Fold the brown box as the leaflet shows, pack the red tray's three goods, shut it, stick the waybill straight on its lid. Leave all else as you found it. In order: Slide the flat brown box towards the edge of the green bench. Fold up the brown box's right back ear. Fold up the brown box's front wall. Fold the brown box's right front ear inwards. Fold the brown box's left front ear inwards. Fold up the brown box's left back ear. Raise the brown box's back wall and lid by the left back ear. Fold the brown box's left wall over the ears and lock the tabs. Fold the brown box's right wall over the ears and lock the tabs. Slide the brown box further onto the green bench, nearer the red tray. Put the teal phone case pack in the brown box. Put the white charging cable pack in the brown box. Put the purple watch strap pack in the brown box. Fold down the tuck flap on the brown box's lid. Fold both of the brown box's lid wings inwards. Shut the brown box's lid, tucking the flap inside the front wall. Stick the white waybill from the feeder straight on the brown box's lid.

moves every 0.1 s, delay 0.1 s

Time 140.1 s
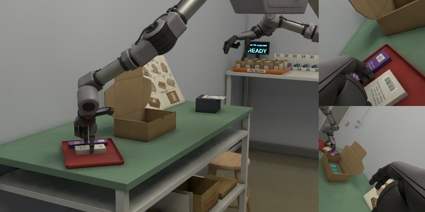C512 R589548806463593494409462484074t515502624i525591626m505591625r489540566l473538560e698522774 L437620663500600500528500404075t515498624i525408626m505408625r489460566l473462560e501519641

L499505501
L499505500
hold
hold
hold
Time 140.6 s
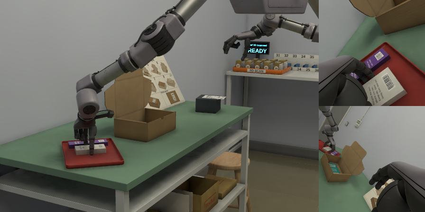C512 R589548806463593494409462484074t515502624i525591626m505591625r489540566l473538560e698522774 L437622663500600500528500404075t515498624i525408626m505408625r489460566l473462560e500520645

hold
hold
L500499500
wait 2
Lt500499500m500501500
Lt500496500i500503500m500504500
Lt500495500i500504500m500505500
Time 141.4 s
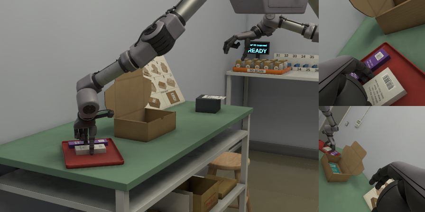C512 R589548806463593494409462484074t515502624i525591626m505591625r489540566l473538560e698522774 L437622663500600500528500404073t515497624i525409626m505410625r489460566l473462560e500520645

Lt500495500i500504500m500505500
Lt500495500i500504500m500505500
Lt500496500i500504500m500505500
Lt500496500i500504500m500505500
Lt500496500i500504500m500505500
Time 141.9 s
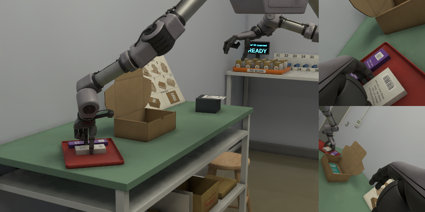C512 R589548806463593494409462484074t515502624i525591626m505591625r489540566l473538560e698522774 L437622663500600500528500404058t515490624i524416626m505417625r489460566l473462560e500520645

Lt500496500i500504500m500505500
Lt500501500i500505500m500499500
Li500505500m500499500
Lt500497500i500501500m500502500r500500499
Lt500490499i500502499m500505499r500500498l500500498
Lt501485499i500504500m500507499r500500497
Lt501486499r500500497l500500497
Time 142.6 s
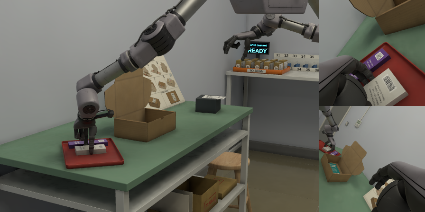C512 R589548806463593494409462484074t515502624i525591626m505591625r489540566l473538560e698522774 L437622663500600500528500404054t515488624i524419625m505420625r489460565l473462558e500520645

Lt501486499i499507500m500508499r500500497
Lr500500497l500500498
Lm500508498r500500497l500500498
Lr500500497l500500498
hold
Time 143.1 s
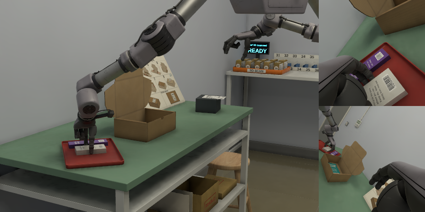C512 R589548806463593494409462484074t515502624i525591626m505591625r489540566l473538560e698522774 L437622663500600500528500404053t515488624i523420626m505420625r489460560l473462555e500520645

L499488499r500499497l500499498
L499472499
L503464500500498500500
L509465506500495500500r500499499l500499498
L517473513500491500500
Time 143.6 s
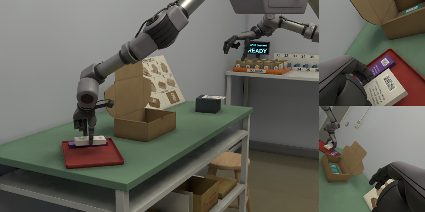C512 R589548806463593494409462484074t515502624i525591626m505591625r489540566l473538560e698522774 L438610663500600499531499405053t515488624i523420626m505420625r488459557l473461553e503509627

L522481517500488500500
L525486519501486499500m500507499r500499499l500499499
L523490519501487499500
L521491518501488500500
L520492517501489500500
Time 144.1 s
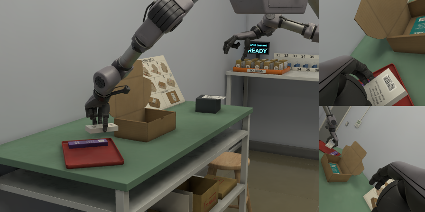C512 R589548806463593494409462484074t515502624i525591626m505591625r489540566l473538560e698522774 L449602672501600499551499414053t515488624i523420626m505420625r488457556l472460551e509500615

L521492518501489500500
L524492523501487500500
L527492529501486501500
L528494535500486501500
L526496539500488501500
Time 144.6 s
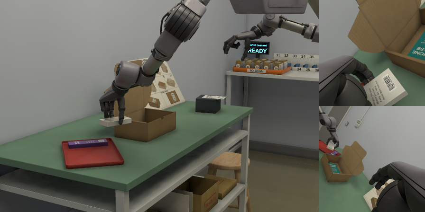C512 R589548806463593494409462484074t515502624i525591626m505591625r489540566l473538560e698522774 L461599685500600499568499427053t515488624i523420626m505420625r488457556l472460551e523509613

L527498546501489500500
L527499549501491500500
L528500552500492500500
L528500552500492500500
L528501551500491500500
